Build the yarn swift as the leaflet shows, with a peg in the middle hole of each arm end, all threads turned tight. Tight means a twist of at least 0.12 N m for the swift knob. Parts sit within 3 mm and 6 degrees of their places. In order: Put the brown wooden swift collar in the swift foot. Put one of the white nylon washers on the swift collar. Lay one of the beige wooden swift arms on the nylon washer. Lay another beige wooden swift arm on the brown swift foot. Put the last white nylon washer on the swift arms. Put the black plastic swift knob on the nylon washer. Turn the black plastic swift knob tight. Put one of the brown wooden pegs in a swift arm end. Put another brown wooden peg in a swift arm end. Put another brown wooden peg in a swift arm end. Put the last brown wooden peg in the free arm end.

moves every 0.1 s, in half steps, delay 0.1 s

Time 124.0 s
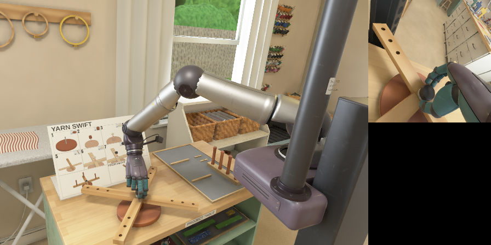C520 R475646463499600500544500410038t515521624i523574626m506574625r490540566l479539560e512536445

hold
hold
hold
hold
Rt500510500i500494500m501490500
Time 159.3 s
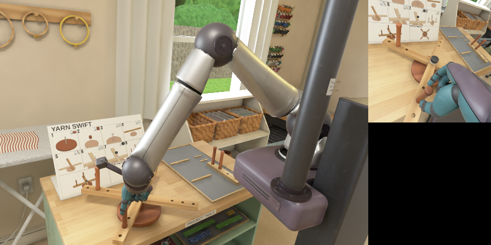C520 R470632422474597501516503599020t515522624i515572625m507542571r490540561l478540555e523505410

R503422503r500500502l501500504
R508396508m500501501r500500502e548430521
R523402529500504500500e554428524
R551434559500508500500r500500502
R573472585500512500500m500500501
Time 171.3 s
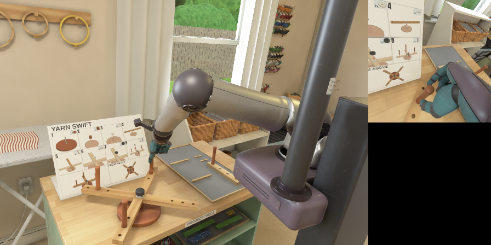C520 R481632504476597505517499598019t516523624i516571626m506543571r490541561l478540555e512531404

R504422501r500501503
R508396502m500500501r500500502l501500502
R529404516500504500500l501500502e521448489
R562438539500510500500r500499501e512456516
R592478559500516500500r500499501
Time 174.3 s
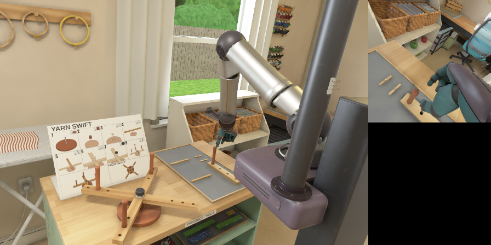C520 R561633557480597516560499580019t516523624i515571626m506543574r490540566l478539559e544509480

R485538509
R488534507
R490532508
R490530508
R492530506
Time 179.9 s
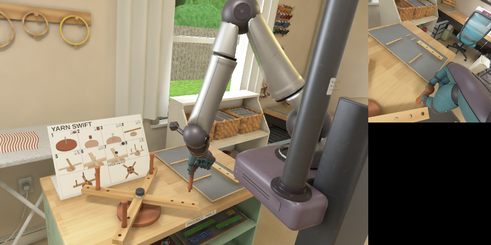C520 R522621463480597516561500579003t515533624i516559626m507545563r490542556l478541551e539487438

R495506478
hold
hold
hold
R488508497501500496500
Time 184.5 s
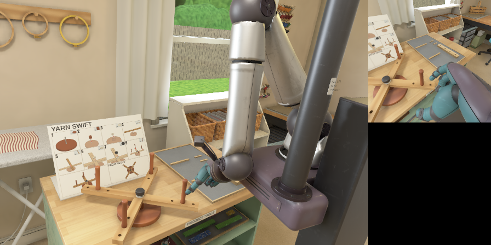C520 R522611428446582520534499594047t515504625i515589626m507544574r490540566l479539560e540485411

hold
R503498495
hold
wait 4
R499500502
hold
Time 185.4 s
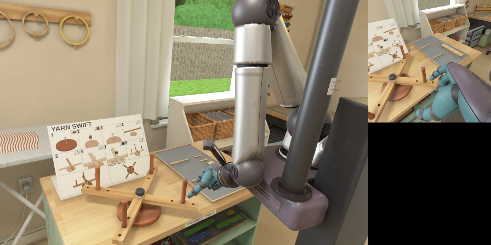C520 R522610424442579519531500595047t515504625i515589626m507544574r490540566l479539560e540486405

hold
hold
hold
hold
hold
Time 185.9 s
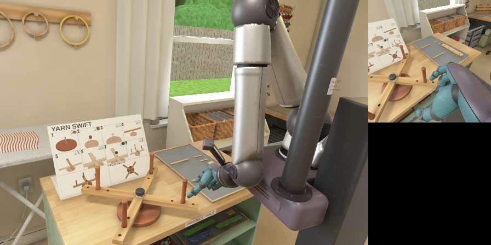C520 R522610424442579519531500595047t515504625i515589626m507544574r490540566l479539560e540487406

hold
hold
hold
hold
hold
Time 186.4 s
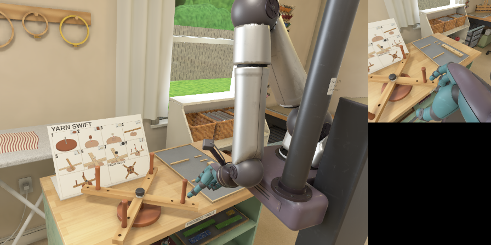C520 R522610424442579519531500595047t515504625i515589626m507544574r490540566l479539560e540487405

done
